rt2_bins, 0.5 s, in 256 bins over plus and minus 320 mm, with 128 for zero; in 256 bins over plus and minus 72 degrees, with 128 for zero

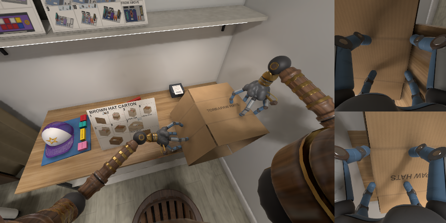R 542 -579 261, -1 14 -99, 65 75 11, 128, tips 0 -77 178, 71 0 179, 0 71 179, -76 -2 178. L 513 -181 63, 7 -93 -37, -73 20 -66, 129, tips 0 76 179, 73 0 179, 0 -73 179, -75 1 179. Base. Camera 108 -16 874, 61 -11 -78, -18 -98 0

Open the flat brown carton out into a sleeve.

0 128 128 128 128 128 128 89 128 128 128 128 128 128 128 128 128 128 128 128 128 128 128 128 128 128 86 128 128 128 128 128 128 128 128 128 128 128 128 128 128 128
